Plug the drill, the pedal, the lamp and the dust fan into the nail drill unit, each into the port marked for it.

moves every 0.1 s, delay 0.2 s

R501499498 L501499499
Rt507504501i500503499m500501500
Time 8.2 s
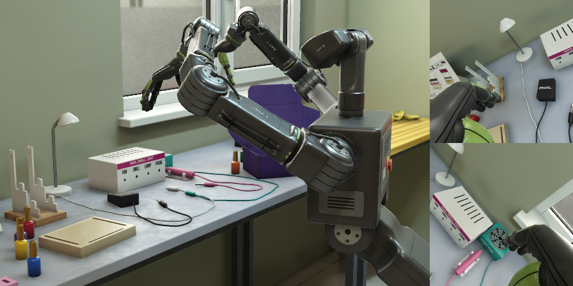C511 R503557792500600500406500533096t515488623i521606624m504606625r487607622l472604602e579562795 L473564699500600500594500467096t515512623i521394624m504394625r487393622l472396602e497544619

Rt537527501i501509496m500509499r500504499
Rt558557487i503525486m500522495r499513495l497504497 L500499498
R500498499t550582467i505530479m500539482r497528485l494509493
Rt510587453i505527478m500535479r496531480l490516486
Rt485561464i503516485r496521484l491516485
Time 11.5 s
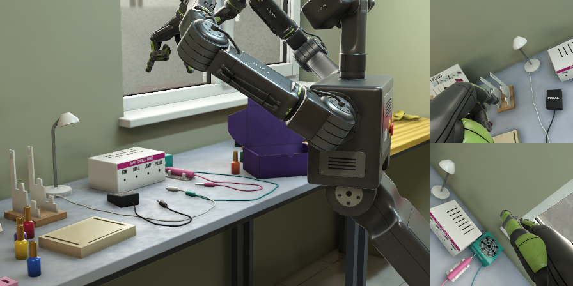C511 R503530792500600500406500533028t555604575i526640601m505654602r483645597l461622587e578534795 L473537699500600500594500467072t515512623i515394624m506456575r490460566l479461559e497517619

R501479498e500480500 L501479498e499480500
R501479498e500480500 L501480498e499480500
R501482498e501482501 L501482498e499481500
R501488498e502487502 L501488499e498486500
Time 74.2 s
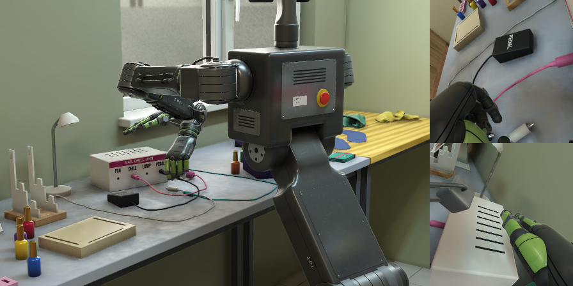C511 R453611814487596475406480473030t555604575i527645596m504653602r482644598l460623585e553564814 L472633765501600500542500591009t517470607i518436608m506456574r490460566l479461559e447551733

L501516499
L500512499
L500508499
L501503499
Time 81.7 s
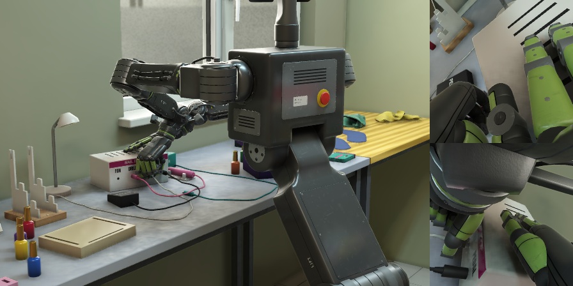C511 R454625799478594475407472475030t555604575i527645595m504653602r482646597l460622586e560574814 L451634776505600505577492563000t515464605i518442608m506455563r490457556l478458551e443548729

Rr507479518l504491509 L496498507
Rr507480517
hold
Rl504491508
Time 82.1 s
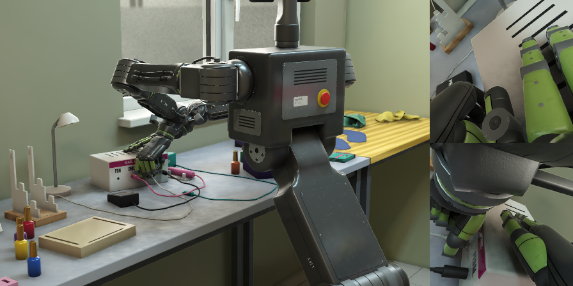C511 R454625799478594476407472475030t555604575i527645595m504653602r482646597l460622586e560574814 L451633776506600505577493563000t514464605i518442608m506455562r490457556l478458551e444548729

Rr507479517
Rm505488511
Rl503492508 L497498507
R512523490r507479518
R512524490 L496498508
R512525490 L496498509
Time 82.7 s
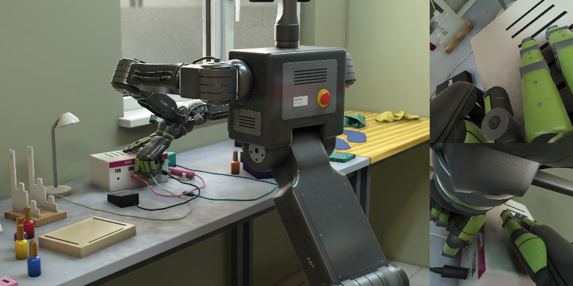C511 R454625799478594475407472475030t555604575i527645595m504653602r482645597l460622586e559574814 L451634776505600505577493563000t513463605i518442608m506455562r490457556l478458551e444548729

R512526490 L496497509
R512526490r508477519 L495497509
R512526490
hold
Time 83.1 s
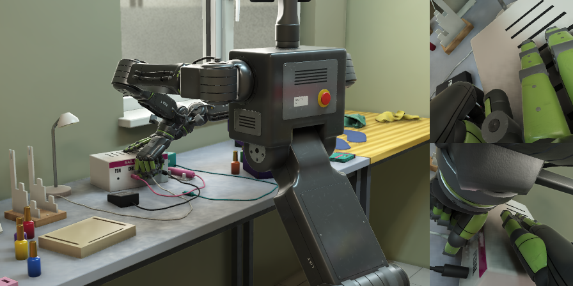C511 R454626799477594476408471475031t555604575i527645595m504654601r482646596l460623585e560575813 L450633777505600505577493563000t513463605i518442608m506455562r490457556l478458551e444548730

Rr507476520l504491509 L495498509
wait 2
Rr508475520 L495497510
Rm505487513r508475521 L494497511
hold
L494497511
Rm505486513r507474521
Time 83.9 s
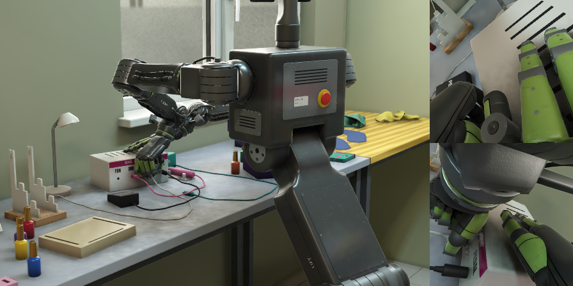C511 R454626799477594476408471475031t555604575i527645595m504654601r482646596l460623585e560575813 L450633777505600505577493563000t512463605i518442609m506455562r490457556l478458551e444549730

hold
Rr507473521
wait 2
Rr507473521 L494497511
L493497512
Rl503491509
L493497512
hold
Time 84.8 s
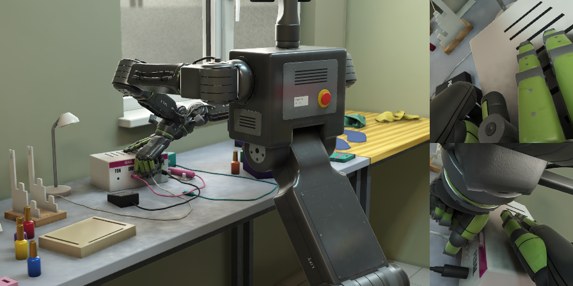C511 R454626799477594476408471475030t555604575i527645595m504653602r482646597l460623585e560575813 L450633777505600505577493563000t511463605i518442608m506455562r490457556l478458551e444549730

L493497511
L493497511
hold
Rl504492508
Rm505487512 L493497512
L492497512
L492497513
hold
Rr508472521 L492497512
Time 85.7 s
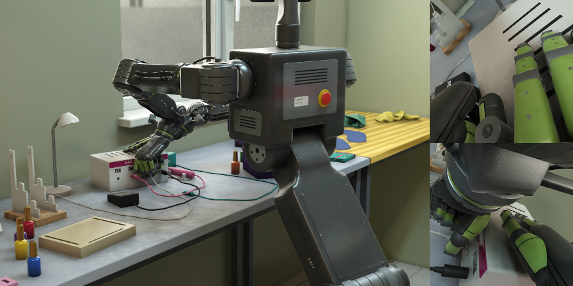C511 R454626799477594476408471475030t555604575i527645595m504653602r482646597l460623585e560575813 L450633777506600505577493563000t510463604i518442608m506455562r490457556l478458551e444549730

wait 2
L492497513
L491497513
L491496514
hold
Rr508473521
hold
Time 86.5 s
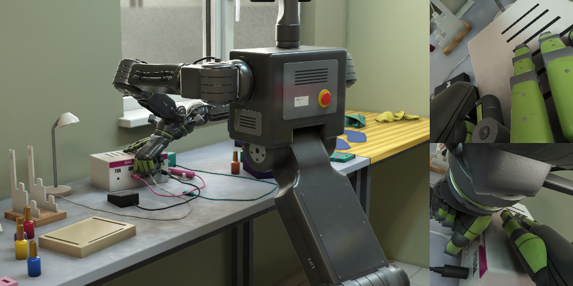C511 R454626799477594476408471475030t555604575i527645595m504653602r482645597l460623585e559575813 L449633778506600505577493563000t508463604i518442608m506455562r490457556l478458551e444549730

hold
L491497514
L490496514
L490496514
hold
Rl503493508 L490497514
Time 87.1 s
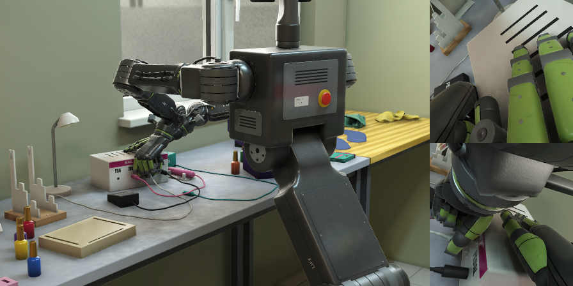C511 R454626799477594476408471475030t555604575i527645595m504653602r482645597l460623585e559575813 L449633778506600505577492563000t507462604i518443608m506455562r490457556l478458551e445549730

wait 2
Rl503493507 L492496514
Rl504493508 L493496514
Rl504493507 L494497514
Rm505488512 L495497514
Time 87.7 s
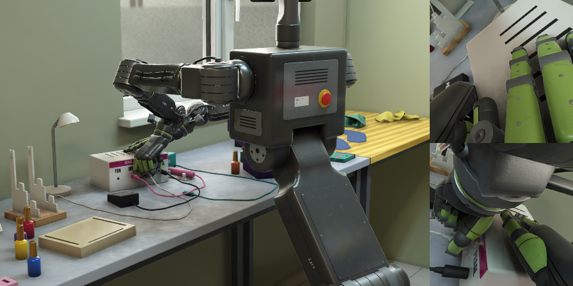C511 R454626799477594476408471475030t555604575i527645595m504653602r482646596l460623585e559575813 L449633778506600505577493563000t507462604i518443608m506455562r490457556l478458551e445549730

Rl504492508 L496496514
Rm505488511l503493506
Rr507474521l503493506 L496497514
Rl503494505
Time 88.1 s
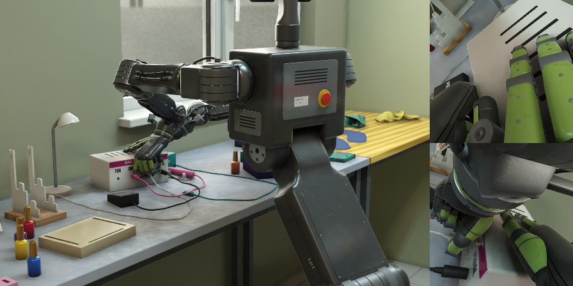C511 R453625799476594476408471475030t555604575i527645595m504653603r482645597l461622587e560575813 L449633779505600505577493564000t507462604i518442608m506455562r490457556l478458551e445549731

Rl503495504
Rl502496503
Rm505489510l502497502
Rr507474520l502498501 L496496514
Rl502498501 L497496514
Rr508474520l502499500
Rm505489511r508473521l502499499 L497497514
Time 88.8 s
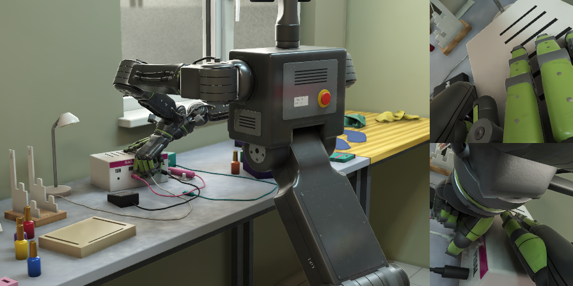C511 R454626799476594476408471475030t555604575i527645595m504653602r482645597l460623586e560575814 L449633779506600505577492564000t507462604i518442608m506455562r490457556l478458551e445549731

Rl502500499
Rl502500498
Rm505487513l502497501 L497496513
Rr509470524l501498502
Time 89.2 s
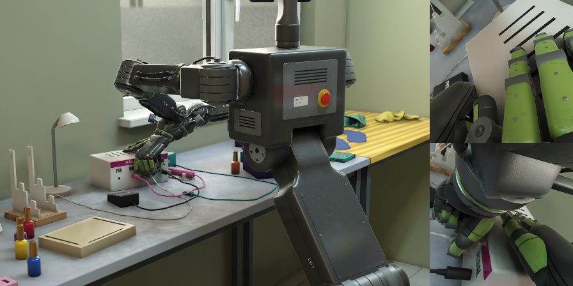C511 R454626799477594475407471476031t555604575i527645595m504655600r482647594l460625582e560575813 L450633780505600505577493564000t508462604i518442608m506455562r490457556l478458551e445549731

Rm506486514r509470524l501498503
Rm506485515
Rl500498504
Rm506484515l500497504 L496497510
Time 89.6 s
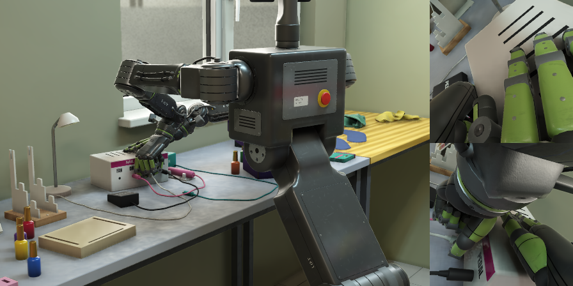C511 R454626800477594475407471476031t555604575i527645595m503655600r481648594l461624582e560575813 L450633780506600505577492564000t508462605i518442608m506455562r490457556l478458551e446549731

Rr510470524
Rm507483516l501496505
hold
Rr511470524l501496505
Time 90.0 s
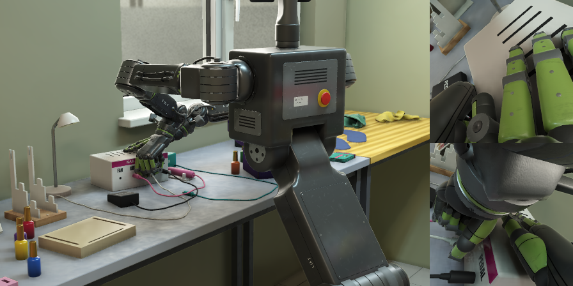C511 R454626800477594475407471476031t555604575i527645595m503655600r481647594l460624582e560575813 L450633781506600505577492563000t509463605i518442608m506455562r490457556l478458551e446549732

Rm508483516l500497504
Rm508482516
Rm508482517
Rl501495506
Rm508481517r512470524
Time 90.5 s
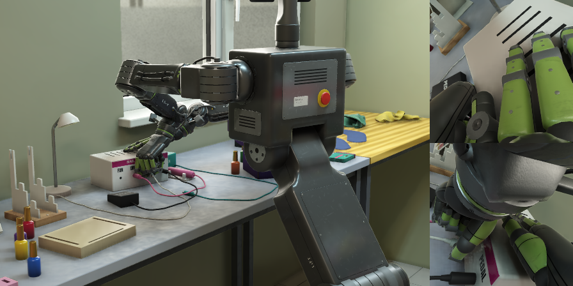C511 R453626800476594475407471477031t555604575i527645595m503654601r481647595l460624583e560575813 L450633781506600505577492563000t509463605i518443608m506455562r490457556l478458551e446549732

Rl501494507
hold
Rm509481517
Rr512471523l502494507
Rm509481517r513471523
hold
hold
Rl501494506
Rm509480517
hold
Rr513471522l501493507
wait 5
Rl500493507
hold
Rm509481516
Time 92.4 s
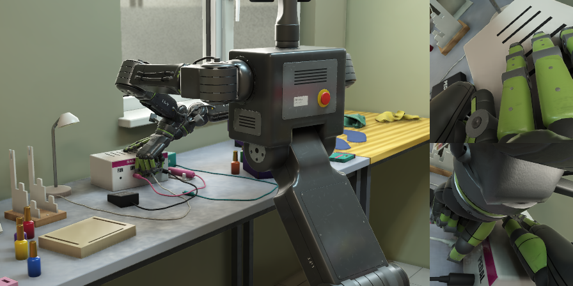C511 R453626800476594475407470477030t555604575i527645595m504653602r482646596l460623585e560575814 L450633781506600505577492563000t509463605i518443608m506455562r490457556l478458551e446549732

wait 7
Rl500493508
Rm509482515
hold
hold
Rl501492508
hold
hold
Rl500493507
hold
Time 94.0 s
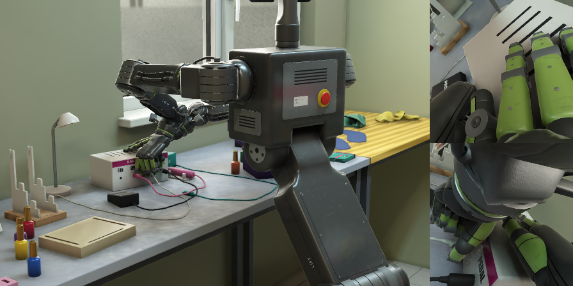C511 R453626800476594475407470477030t555604575i527645595m504653602r482646596l460623585e560575814 L450633781505600505577492563000t509463605i518443608m506455562r490457556l478458551e446549732

hold
Rm509483515l500494506
hold
hold
Rl500493506
Rm509483515
hold
hold
Rl500494506
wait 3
Rl500494507
hold
hold
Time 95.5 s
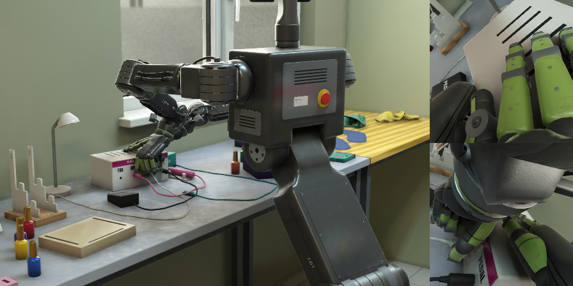C511 R453626800476594475407470477030t555604575i527645595m504653602r482646596l460623585e560575814 L450633781505600505577492563000t509463605i518443608m506455562r490457556l478458551e446549732

Rl500493508
hold
Rl500493507
hold
Rm509483514l501491509
